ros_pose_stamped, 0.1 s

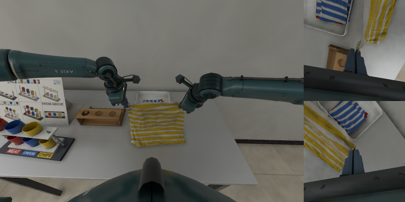R 492 -139 205, 48 17 -86, 78 -53 34, 2. L 496 121 201, 17 -14 -97, -98 -1 -17, 2. Base. Head 0 43. Camera 112 0 583, 73 0 -68, 0 -100 0
right_pose: {position: {x: 0.4917, y: -0.1393, z: 0.2051}, orientation: {x: 0.834, y: 0.484, z: 0.260, w: 0.051}}
right_gripper: {position: 0.0016}
left_pose: {position: {x: 0.4961, y: 0.1214, z: 0.2011}, orientation: {x: -0.702, y: 0.704, z: -0.112, w: 0.012}}
left_gripper: {position: 0.0017}
base: {forward: 0.0000, left: 0.0000, turn_left: 0.000}
head: {pan: -0.001, tilt: 0.750}

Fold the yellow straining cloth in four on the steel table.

right_pose: {position: {x: 0.5047, y: -0.1393, z: 0.1921}, orientation: {x: 0.833, y: 0.485, z: 0.261, w: 0.052}}
right_gripper: {position: 0.0000}
left_pose: {position: {x: 0.5091, y: 0.1214, z: 0.1881}, orientation: {x: -0.701, y: 0.704, z: -0.114, w: 0.012}}
left_gripper: {position: 0.0000}
base: {forward: 0.0000, left: -0.0001, turn_left: 0.000}
